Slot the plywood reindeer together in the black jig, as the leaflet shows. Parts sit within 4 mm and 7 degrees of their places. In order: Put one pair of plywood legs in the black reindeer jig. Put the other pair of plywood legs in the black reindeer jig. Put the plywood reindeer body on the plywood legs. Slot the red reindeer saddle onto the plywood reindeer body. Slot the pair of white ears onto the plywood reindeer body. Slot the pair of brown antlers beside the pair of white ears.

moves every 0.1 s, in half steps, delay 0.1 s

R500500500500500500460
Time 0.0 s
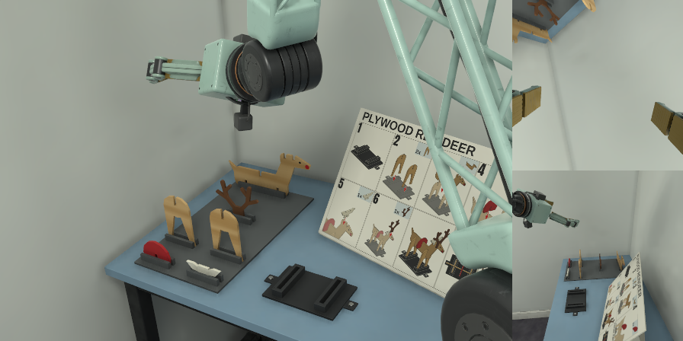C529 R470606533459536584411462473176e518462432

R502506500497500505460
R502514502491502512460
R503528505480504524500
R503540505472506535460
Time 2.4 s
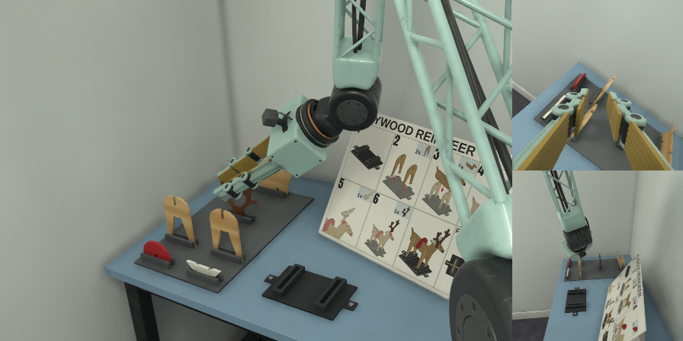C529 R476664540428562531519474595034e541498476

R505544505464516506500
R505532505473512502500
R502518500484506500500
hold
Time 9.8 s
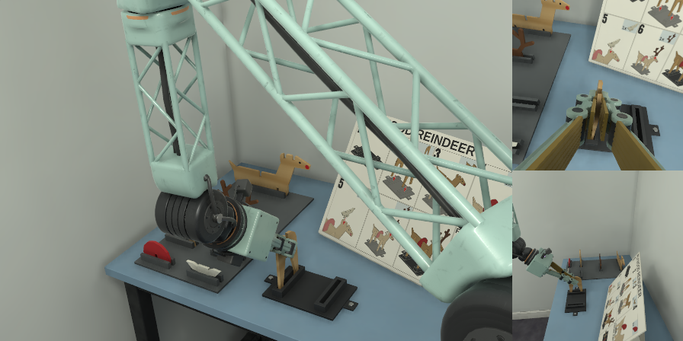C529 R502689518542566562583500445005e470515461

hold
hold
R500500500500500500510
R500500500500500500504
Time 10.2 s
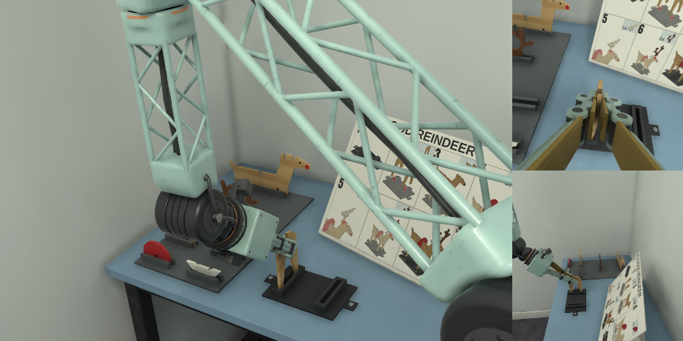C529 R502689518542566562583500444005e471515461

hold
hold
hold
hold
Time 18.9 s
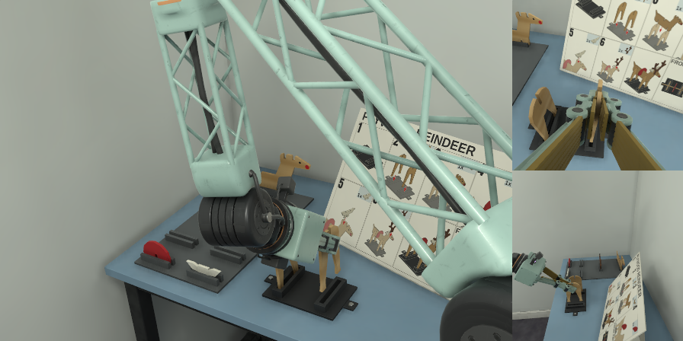C529 R522681504544562565583500445005e477511462

hold
hold
R500500500
hold
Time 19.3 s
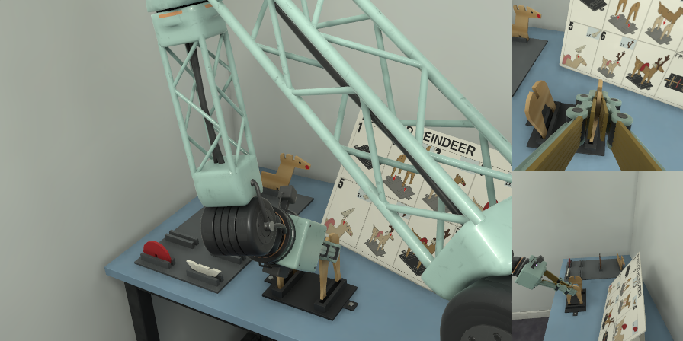C529 R522684504543562565584500445005e476514464

R500504500
R500510502
R500512502
R500510500
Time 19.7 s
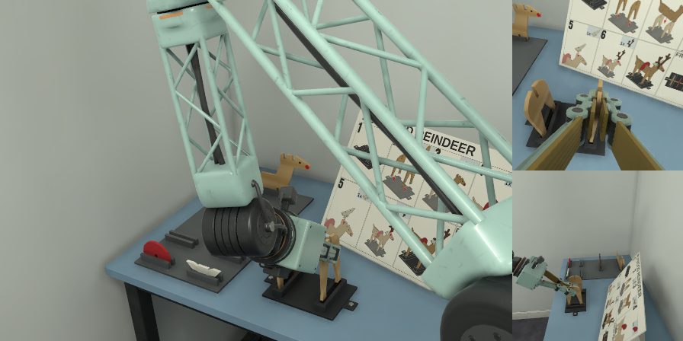C529 R522685505543562565584500445005e476516465

R500510500
R500514500
R500500500500500500500
R502500502498500502500
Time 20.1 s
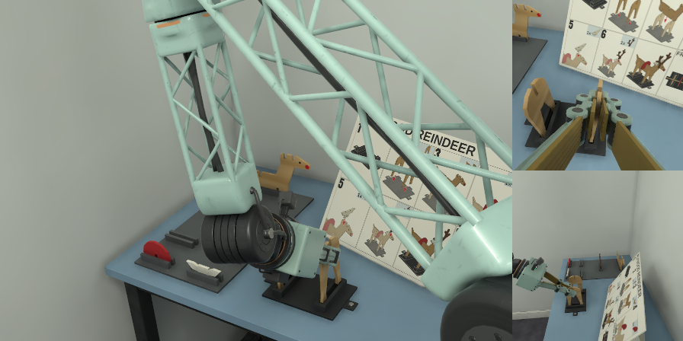C529 R522686504544561566584500445005e473518465

hold
hold
hold
hold
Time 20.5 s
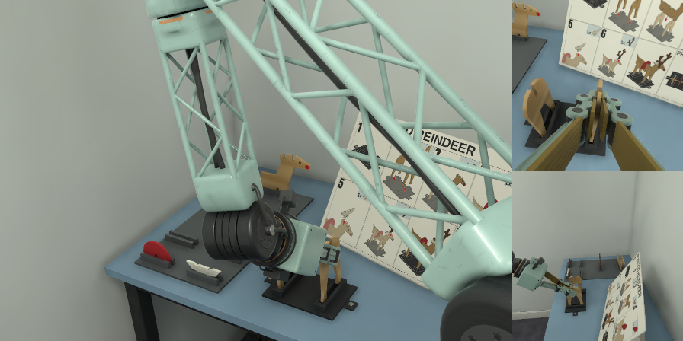C529 R522686505543562566583500445005e475517465

R500494500498500502500
R500488500
R500488500
hold
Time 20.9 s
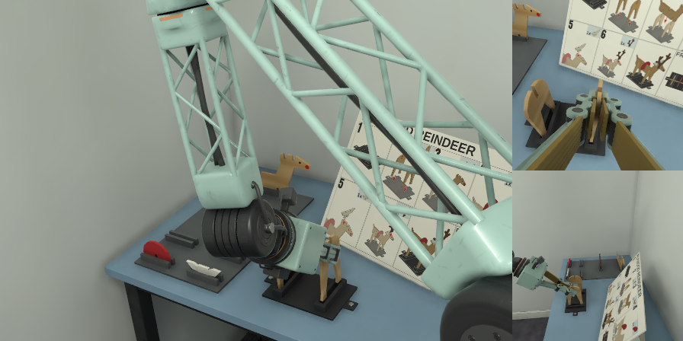C529 R522684504543563565584500445005e477514464

hold
hold
R500502500
R500506500
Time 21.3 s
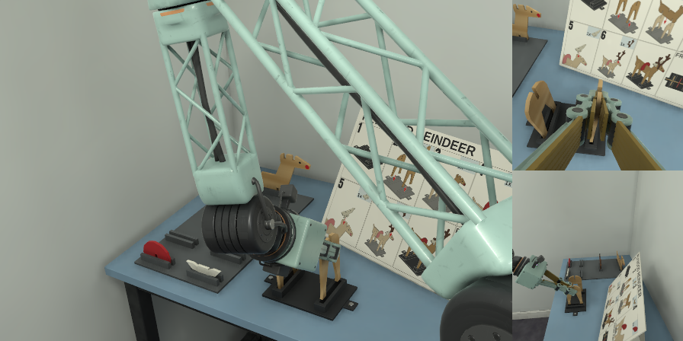C529 R522684505543563565583500445005e477514464

R500510500502498498500
R500510500
R500510498
R502510498
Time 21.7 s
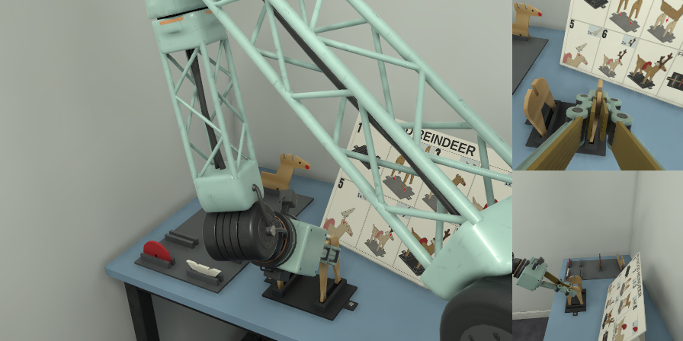C529 R522686505543562566584500446005e475517465

R500514500
R500500500500500500500
R502500502498500502500
hold
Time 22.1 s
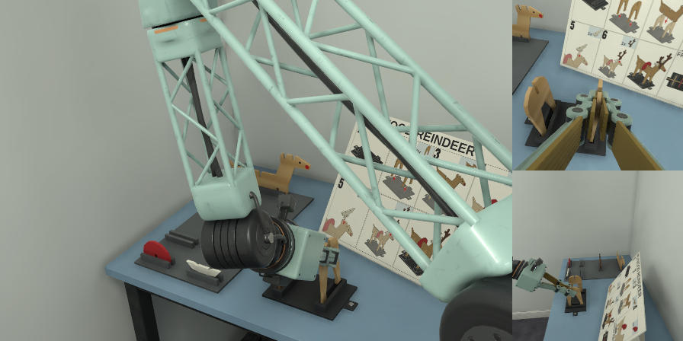C529 R522686504543561567584500446005e474519465

hold
R500500500500500500500
hold
hold
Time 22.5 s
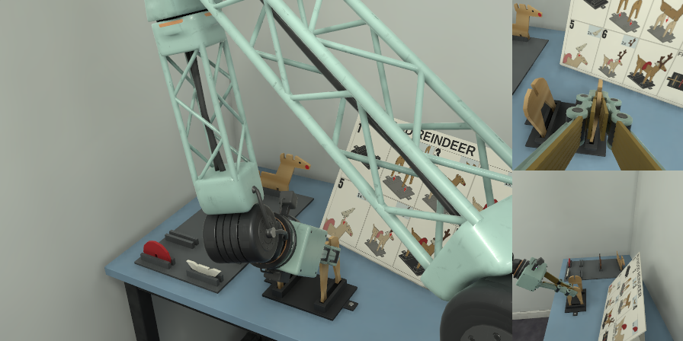C529 R522686505543561566584500446005e475518465

R500494498498500500500
R500488498
R500488500
hold
R500500500
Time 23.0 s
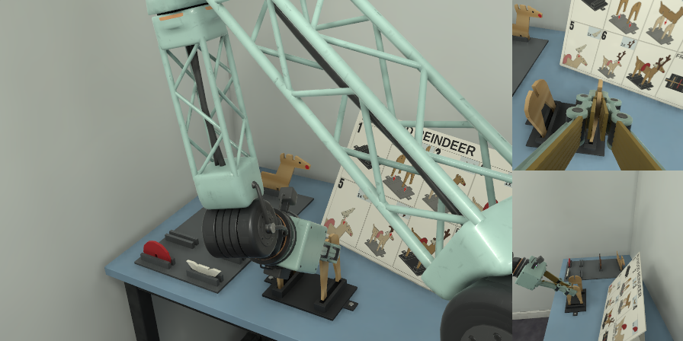C529 R522684504543562566584500446005e476515464

hold
hold
R500504500500502502500
R500508500
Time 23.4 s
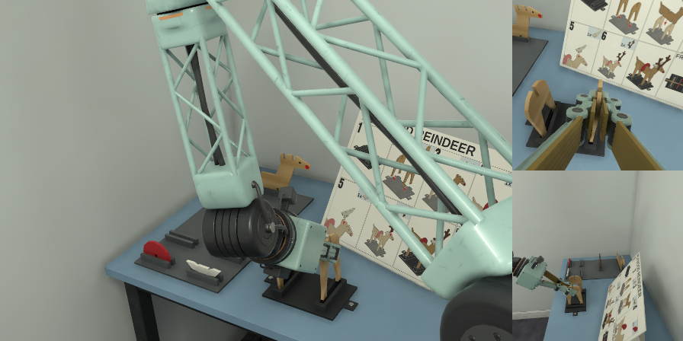C529 R522684504543562566584500446005e476515464

R500512500
R500512500
R500512500
R500514500
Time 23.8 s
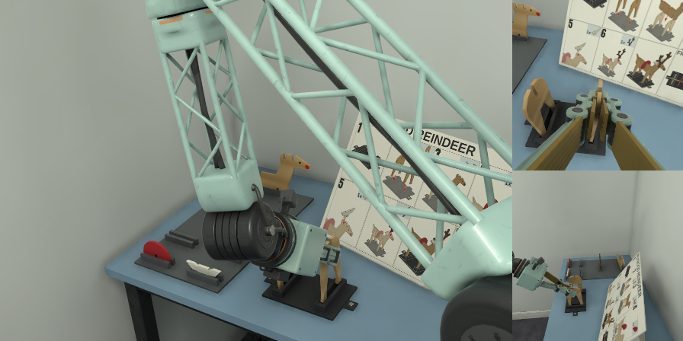C529 R522686504543562566583500445005e474518465

R500500500500500500500
R502500502498500502500
hold
hold
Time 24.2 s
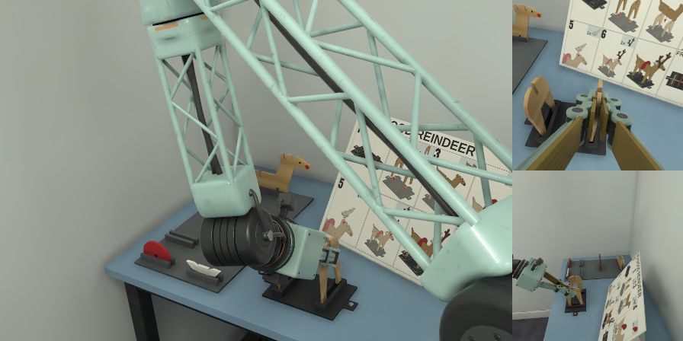C529 R522686504543561566583500445005e475517465

hold
R500500500500500500500
hold
R500500500498500502500
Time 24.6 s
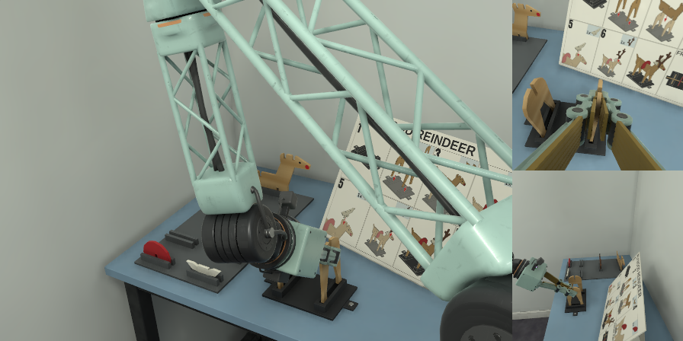C529 R522686504543562566583500445005e475517465

R498500498500500502500
hold
R497502497
R498502498498500502500
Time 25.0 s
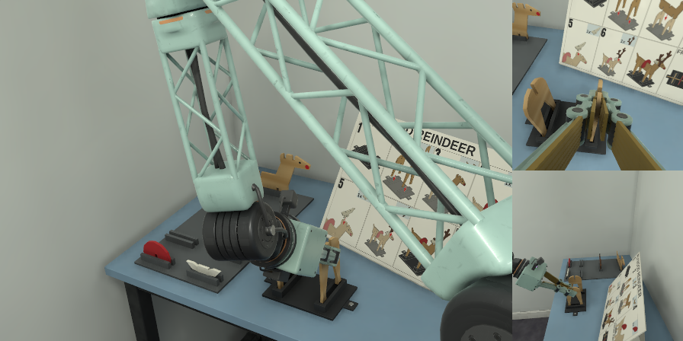C529 R522686504543562566583501445005e475517465

R500502500495500503500
R503504505495500503500
R503504505495500503500
R502506502
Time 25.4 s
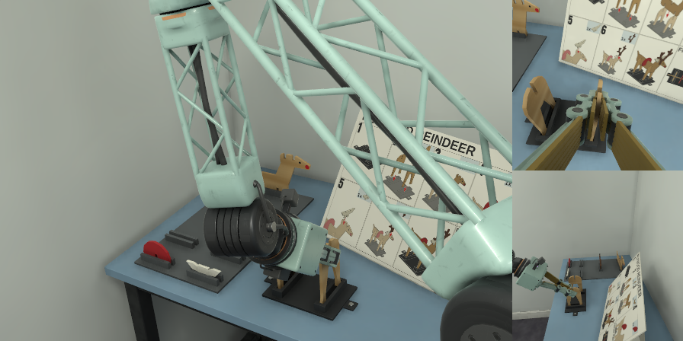C529 R522687504542565564583500445005e478515465

R500508500498500502500
R500510500
R500508500
R500508500
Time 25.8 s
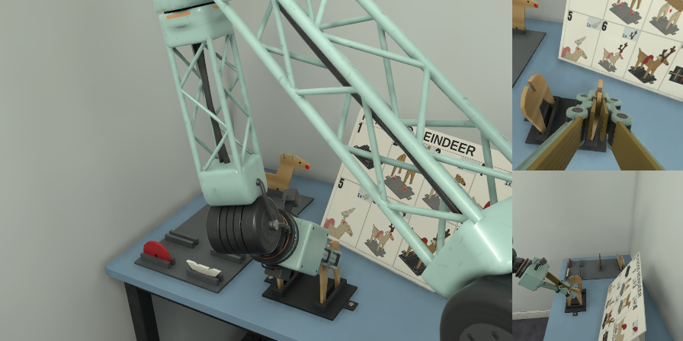C529 R522688505541566563583500445005e478516466

R500510500
hold
hold
hold
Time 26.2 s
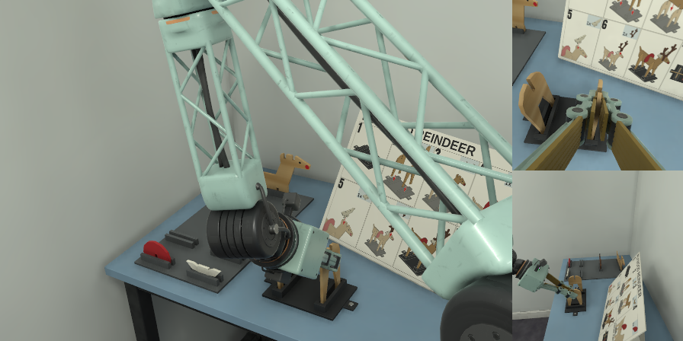C529 R522689504542565563583500445005e477518467

R500500500500500500500
hold
hold
hold
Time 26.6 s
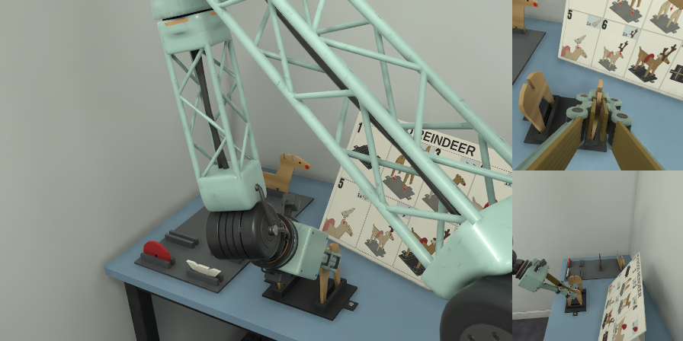C529 R522689505542565563583500445005e477518467

R500500500500500500510
R500500500500500500504
hold
hold
hold
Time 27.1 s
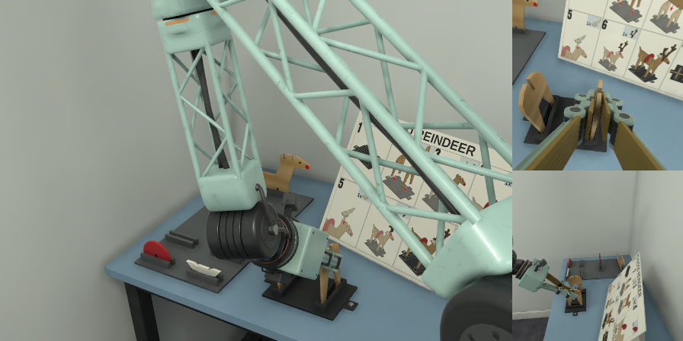C529 R522689505542565563583500445010e477518467

hold
R500482500500500500518
R500462500
R500442500
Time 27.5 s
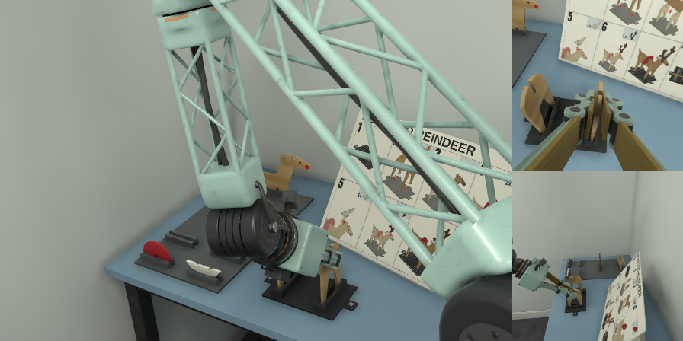C529 R522685504542565563583500445010e478513465

R499432506500500502500
R496428518500496508500
R492432535501490515500
R487454557501486523500
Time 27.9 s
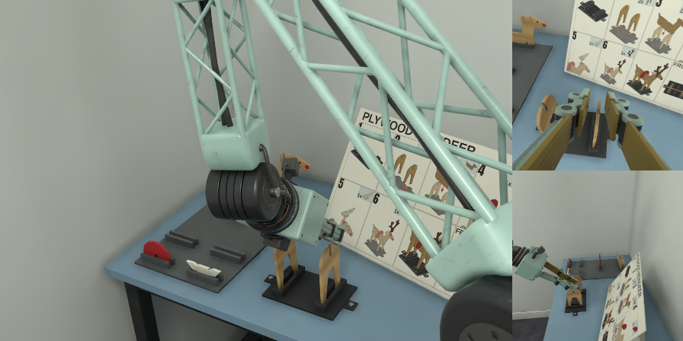C529 R521671508536567565585505448028e489496457

R482476572503482531506
R480490580503480533500
R480492580503478533500
R480490582503476533500
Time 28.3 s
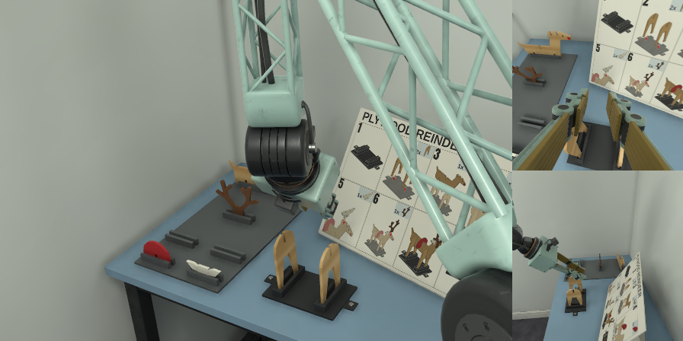C529 R517667525512572569588525459034e509488460

R479492584501474531500
R479494584500472529500
R479494584500470527500
R479496584501468523500
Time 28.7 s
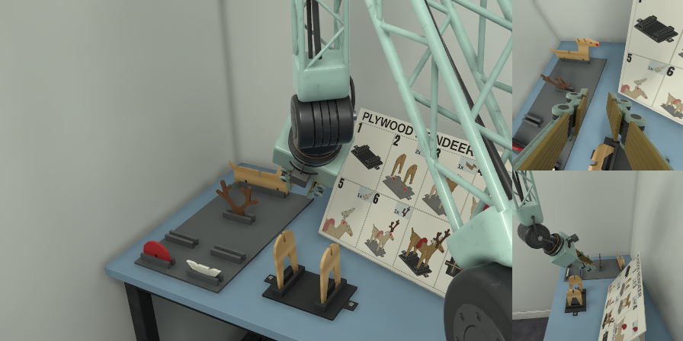C529 R512665543487572568587541474034e528488466

R479498584502466519500
R481502584501464515500
R482502582502462511500
R482506580503462505500
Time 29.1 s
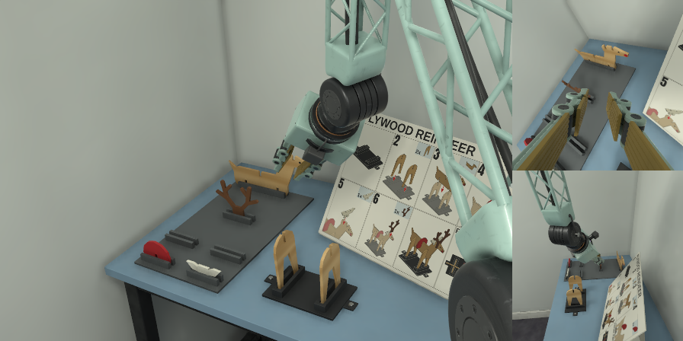C529 R508665561464570562587548496034e542493473

R480508580504464501500
R481510578503464495500
R481512576504464491500
R483512576507466487500
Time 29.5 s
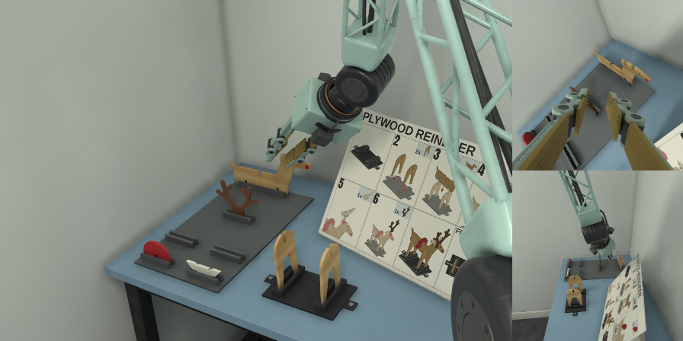C529 R504666578452571552587544520034e547502480

R484516574508468483500
R482514572508470481500
R482514570511472480500
R483514568511474476500
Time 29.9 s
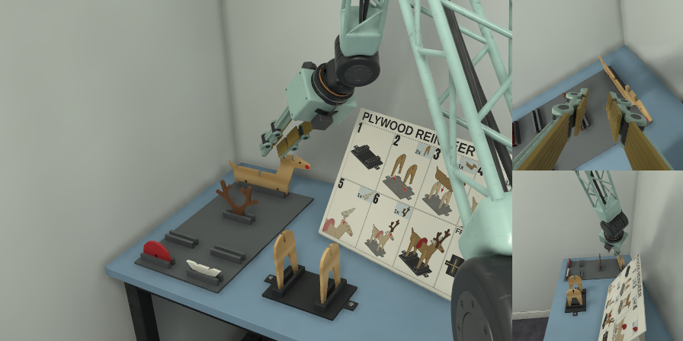C529 R500669593451575544585530543034e546511486

R483512566514476474500
R483512566514478474500
R483512566514480474500
R483510558513484478500
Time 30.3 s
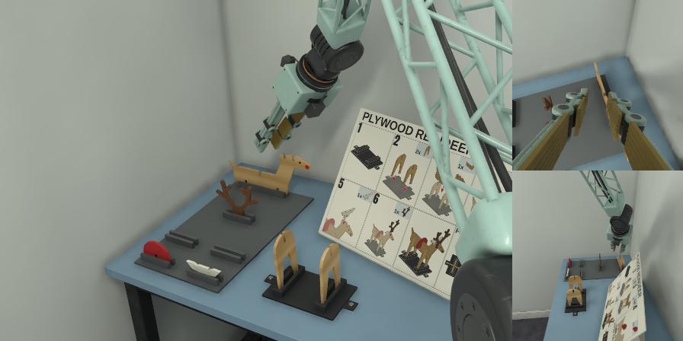C529 R497672607458581541579511560034e541519490

R488508544512488482500
R494506527508494490500
R495504511505498495500
hold
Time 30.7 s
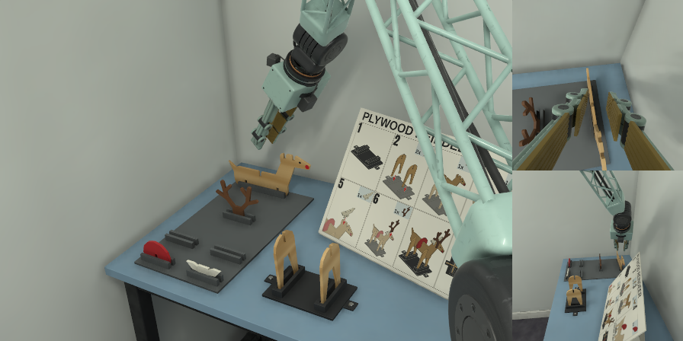C529 R496673614462582542575501566034e538523492

hold
hold
hold
R498510502500494500500
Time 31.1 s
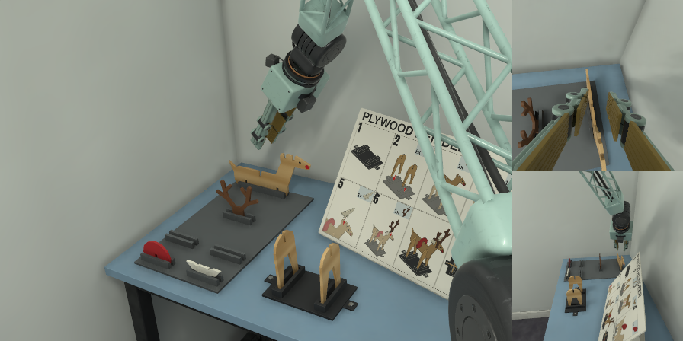C529 R496673614463582543576500565034e538523492

R495524503500488500500
R493542505500480500500
R491550504502474502500
R490564506502474502500
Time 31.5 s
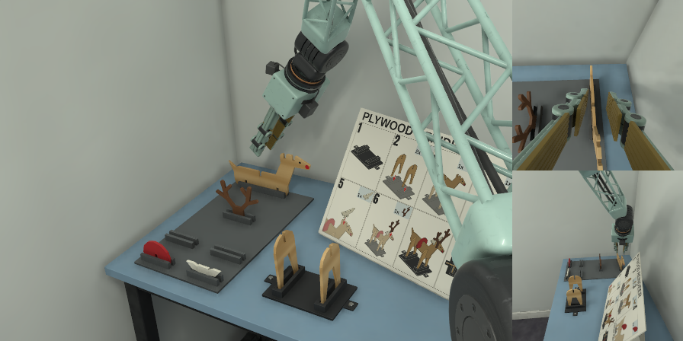C529 R494681614457582537566500575034e539531496

R490568508502476502500
R488568508502484502500
R490562506502492502500
R493548505502496500500
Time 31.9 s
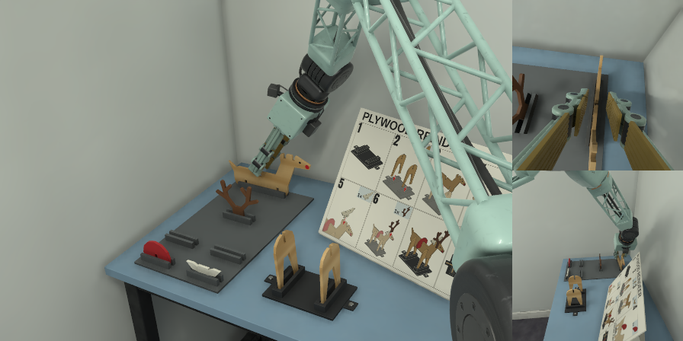C529 R492695616452582531555500583034e540547502

R495538503502500500488
R498522502
R498514500
R500506500500500500500
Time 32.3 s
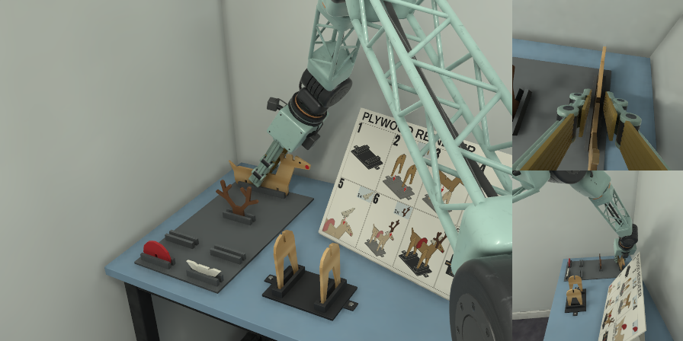C529 R491701616452582532555500584022e540551503

hold
hold
R500498500500500500478
hold
hold
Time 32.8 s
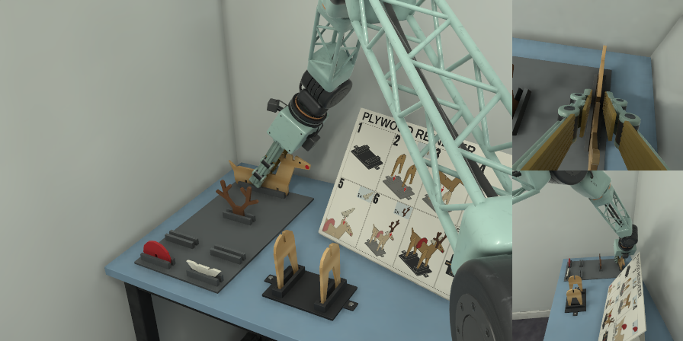C529 R491701616452582531555500584022e540552503

hold
hold
hold
hold
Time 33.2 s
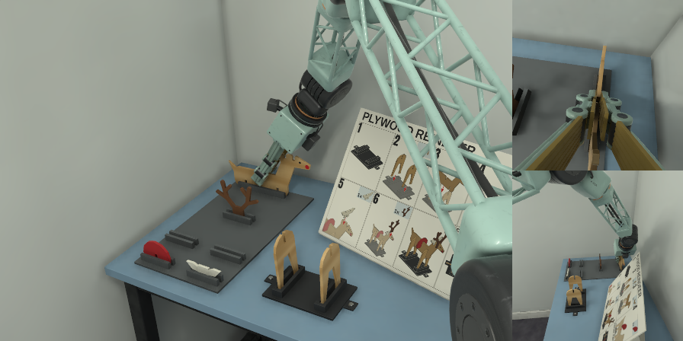C529 R491701616452582531555500584005e540552503

hold
R500478500
R500454498
R504432480
R508428463
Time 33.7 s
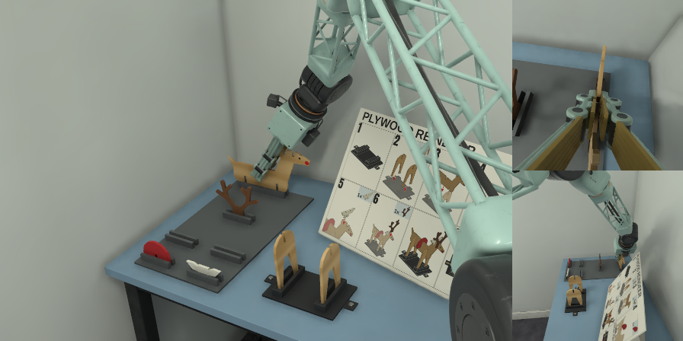C529 R491695616452582532555500583005e540544501

R515436434
R520452410
R518462400
R519460398
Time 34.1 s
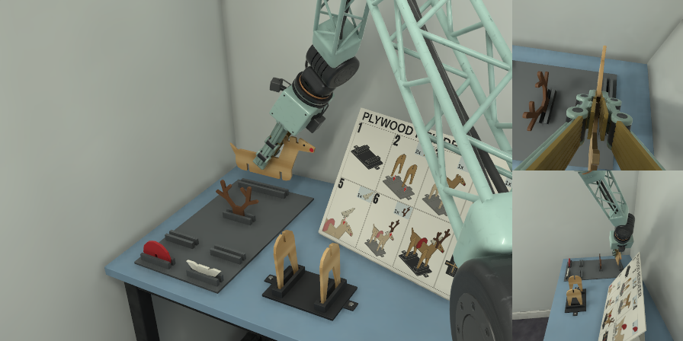C529 R495682600452581534556498583005e542523492

R519460398
R519464398
R519466398
R519470396
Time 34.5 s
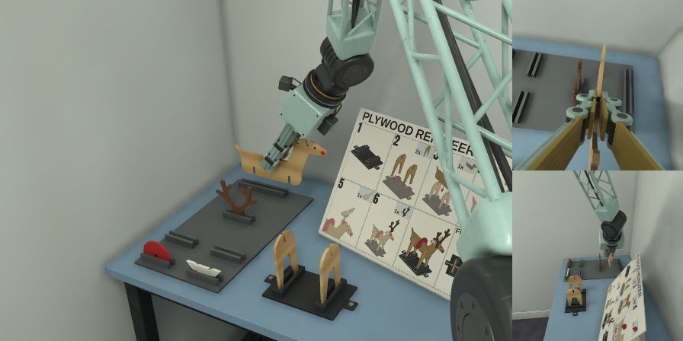C529 R499673578452581534556498583005e545506482

R521472394
R521474394
R519480394
R520484392
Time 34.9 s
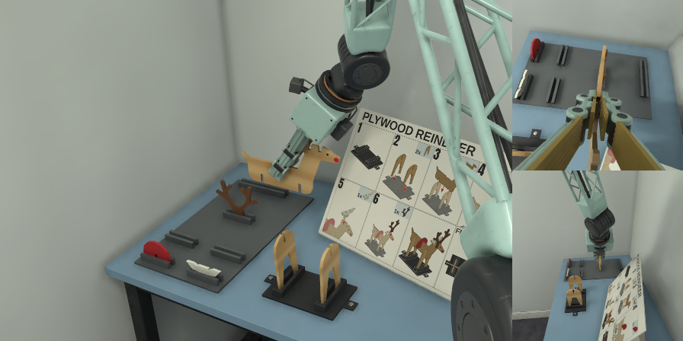C529 R504668559452581534556498583005e547495474

R522486392
R522486392
R520490392
R520492392
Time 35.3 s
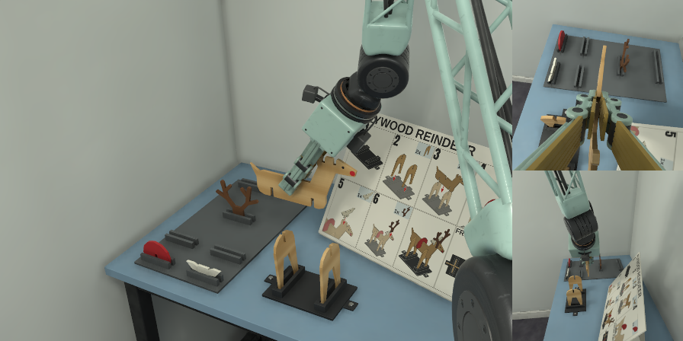C529 R509663533452581534556498583005e551483464

R520502400
R515514415
R507532448
R502540482
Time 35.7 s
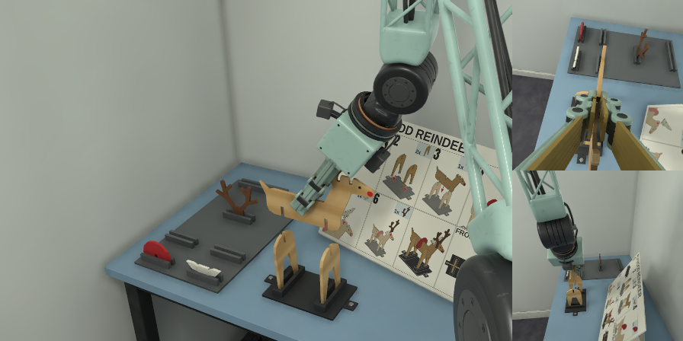C529 R513664513452581533556498583005e554481462

R500530498
hold
hold
hold
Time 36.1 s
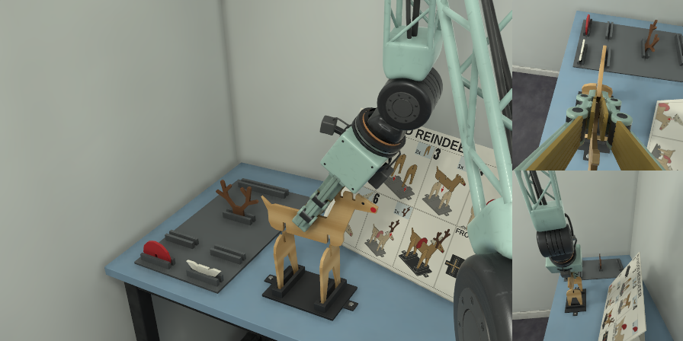C529 R514669512452582531555500584005e554484465

R500502500
R500504500
R500508500
R500510500
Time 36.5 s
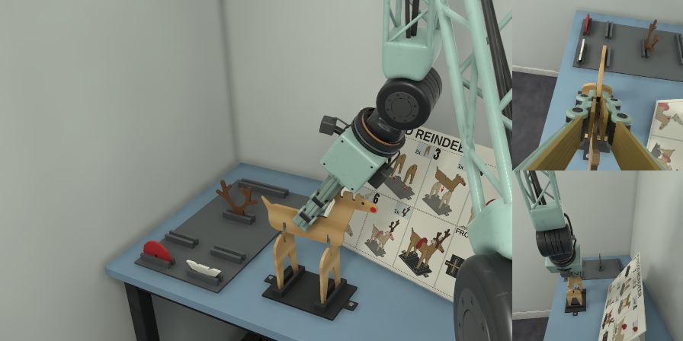C529 R513670512452582531555500584005e554484465

R500510500502500500500
R500510500
R500510498502500502500
R500510498
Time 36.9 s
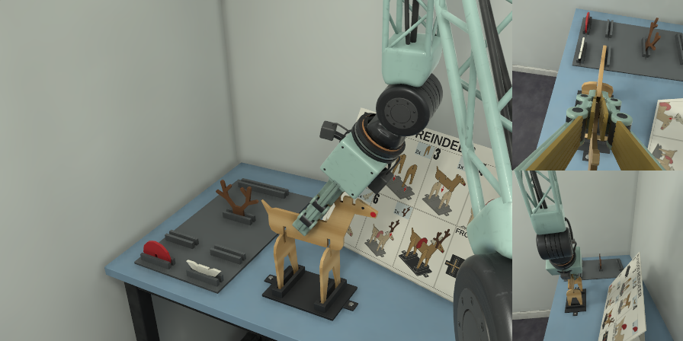C529 R513672512452581532555500584005e555487467

R500510500502500502500
R500512500502500502500
R502512500502500502500
R500512500502500502500
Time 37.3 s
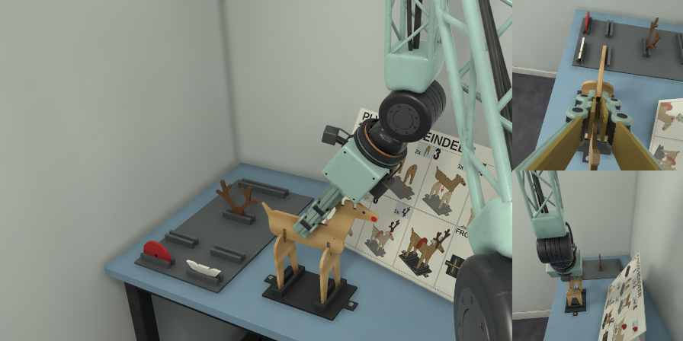C529 R514673512451581533555500584005e555488469

R500512500502500502500
R500512500502500502500
R500508498502500502500
R500506500502500502500
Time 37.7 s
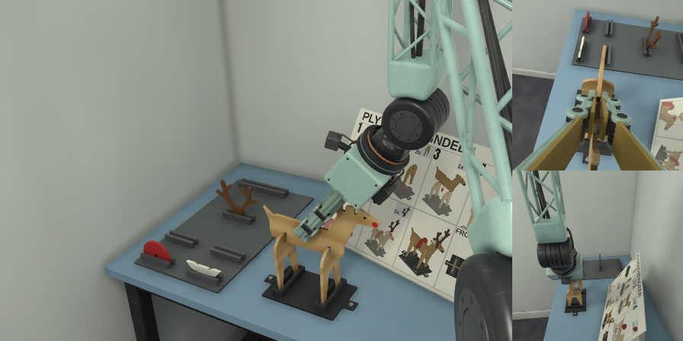C529 R514676512449579534555500584005e557491472

R500506500502500502500
R498506502
R495504503
R493502505
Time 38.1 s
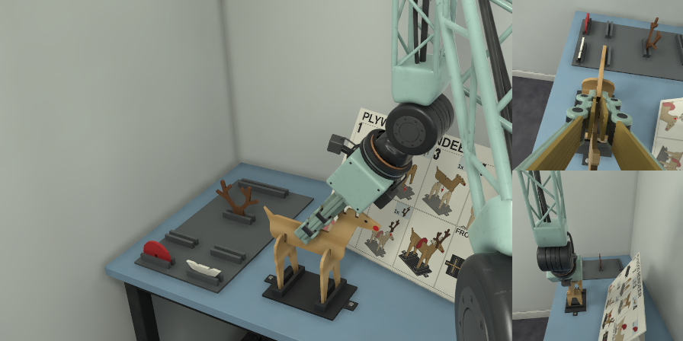C529 R514676512448578534555500584005e557493473

R493502505
R495502503498500498500
R498504502499500496500
R498504500497500495500
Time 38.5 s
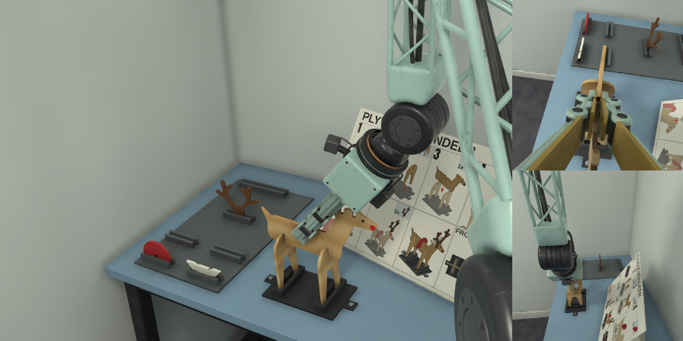C529 R513677513449579534555500584005e555492472

hold
R500504502497500495500
R500504502
R500506500498500498500
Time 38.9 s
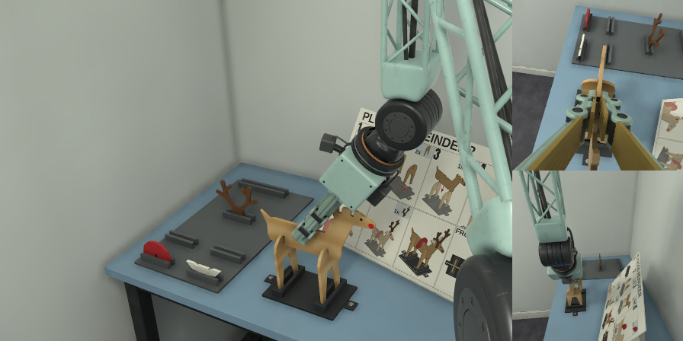C529 R512677513451581532555500584005e554491472

R505508497
R505512497
R505512497
R502512498
